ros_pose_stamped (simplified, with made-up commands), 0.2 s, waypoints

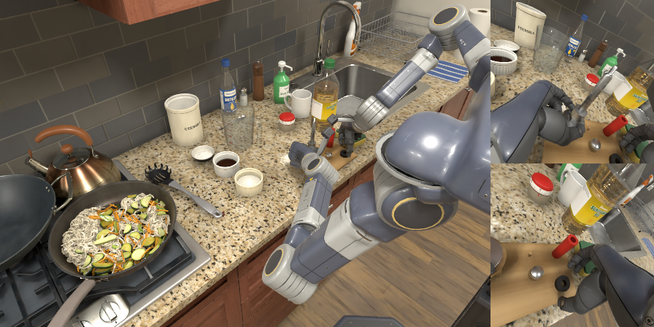R 455 -226 44, 0 0 -100, 77 -64 0, 53, tips 15 11 125, 24 78 125, 6 78 126, -10 40 66, -21 39 60. L 504 -93 79, 23 -84 -49, -97 -26 -1, 16, tips 18 -25 125, 16 -68 125, 6 -44 66, -10 -41 59, -21 -41 53. Base. Camera -38 622 759, 60 -48 -64, -66 -75 -4
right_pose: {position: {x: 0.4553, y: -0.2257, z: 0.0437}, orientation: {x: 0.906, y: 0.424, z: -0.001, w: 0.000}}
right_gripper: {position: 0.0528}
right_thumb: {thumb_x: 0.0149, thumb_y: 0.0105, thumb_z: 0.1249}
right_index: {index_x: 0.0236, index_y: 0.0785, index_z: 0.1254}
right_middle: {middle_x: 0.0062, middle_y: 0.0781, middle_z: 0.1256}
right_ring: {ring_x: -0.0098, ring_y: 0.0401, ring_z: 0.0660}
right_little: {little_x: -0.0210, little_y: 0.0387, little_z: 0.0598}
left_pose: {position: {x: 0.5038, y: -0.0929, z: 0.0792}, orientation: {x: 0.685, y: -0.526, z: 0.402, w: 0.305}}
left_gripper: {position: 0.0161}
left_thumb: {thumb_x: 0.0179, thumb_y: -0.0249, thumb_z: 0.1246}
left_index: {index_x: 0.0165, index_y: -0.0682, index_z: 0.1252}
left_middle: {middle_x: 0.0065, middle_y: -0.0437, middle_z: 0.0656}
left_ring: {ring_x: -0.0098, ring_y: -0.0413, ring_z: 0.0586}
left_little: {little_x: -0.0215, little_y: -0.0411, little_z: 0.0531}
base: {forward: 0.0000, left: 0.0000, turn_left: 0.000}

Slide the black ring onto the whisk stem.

right_pose: {position: {x: 0.4561, y: -0.2260, z: 0.0361}, orientation: {x: 0.906, y: 0.424, z: -0.002, w: 0.000}}
right_gripper: {position: 0.0450}
right_thumb: {thumb_x: 0.0149, thumb_y: 0.0139, thumb_z: 0.1249}
right_index: {index_x: 0.0236, index_y: 0.0735, index_z: 0.1254}
right_middle: {middle_x: 0.0062, middle_y: 0.0721, middle_z: 0.1256}
right_ring: {ring_x: -0.0099, ring_y: 0.0403, ring_z: 0.0655}
right_little: {little_x: -0.0206, little_y: 0.0387, little_z: 0.0597}
left_pose: {position: {x: 0.5045, y: -0.0930, z: 0.0746}, orientation: {x: 0.687, y: -0.526, z: 0.398, w: 0.304}}
left_gripper: {position: 0.0141}
left_thumb: {thumb_x: 0.0150, thumb_y: -0.0269, thumb_z: 0.1244}
left_index: {index_x: 0.0155, index_y: -0.0687, index_z: 0.1252}
left_middle: {middle_x: 0.0065, middle_y: -0.0437, middle_z: 0.0672}
left_ring: {ring_x: -0.0098, ring_y: -0.0415, ring_z: 0.0596}
left_little: {little_x: -0.0214, little_y: -0.0400, little_z: 0.0547}
base: {forward: -0.0001, left: -0.0001, turn_left: 0.000}
